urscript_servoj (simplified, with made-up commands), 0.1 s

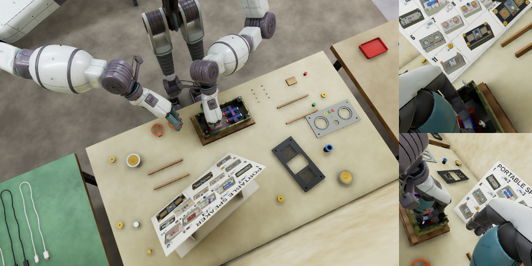R joints 38 77 -47 139 55 -54 28, 440 -236 193, -1 0 -100, 82 57 0, 119, tips 21 -14 152, 30 130 154, 6 130 155. L joints 27 18 -54 120 -2 -96 55, 485 -58 43, -2 0 -100, -100 2 2, 7, tips 22 -39 153, 24 -76 154, 9 -56 79. Torso joints 568. Base. Camera 861 -262 1185, -29 12 -95, 41 91 -1
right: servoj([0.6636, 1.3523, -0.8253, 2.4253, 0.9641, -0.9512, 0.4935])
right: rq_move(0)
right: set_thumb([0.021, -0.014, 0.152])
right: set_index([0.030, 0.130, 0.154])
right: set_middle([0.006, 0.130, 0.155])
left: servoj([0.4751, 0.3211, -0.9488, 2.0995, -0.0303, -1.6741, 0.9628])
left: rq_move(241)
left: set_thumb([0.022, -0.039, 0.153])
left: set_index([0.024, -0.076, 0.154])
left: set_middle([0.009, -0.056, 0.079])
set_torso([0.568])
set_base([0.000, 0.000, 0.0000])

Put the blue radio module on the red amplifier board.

right: servoj([0.6638, 1.3513, -0.8256, 2.4242, 0.9647, -0.9516, 0.4927])
right: set_thumb([0.021, -0.013, 0.152])
left: servoj([0.4686, 0.3234, -0.9517, 2.0899, -0.0368, -1.6584, 0.9655])
left: rq_move(243)
left: set_thumb([0.022, -0.038, 0.153])
left: set_index([0.024, -0.077, 0.154])
left: set_middle([0.008, -0.055, 0.079])
set_base([0.000, 0.000, -0.0001])
